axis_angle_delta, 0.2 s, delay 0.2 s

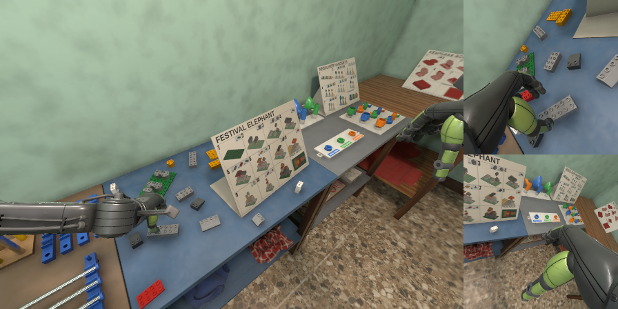R 451 -308 356, -1 0 -100, 100 1 -1, 96, tips 15 -12 123, 21 106 124, 4 106 125, -13 107 122, -28 104 102. L 372 284 74, 1 1 -100, -97 -26 -1, 48, tips 15 -16 124, 24 -78 125, 7 -78 125, -10 -40 66, -22 -39 60. Base. Camera 105 14 597, 75 13 -65, 17 -99 0

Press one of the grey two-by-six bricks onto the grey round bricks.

right position: 0.0 0.0 0.0
left position: -0.2 -0.2 -1.1; rotation: 0.15 0.52 0.84 0.4; gripper: 4.7; thumb: 0.0 0.0 0.0; index: 0.0 0.0 0.0; middle: 0.0 0.0 0.0; ring: 0.0 0.0 0.0; little: 0.0 0.0 -0.1
base: 0.0 0.0 0.0
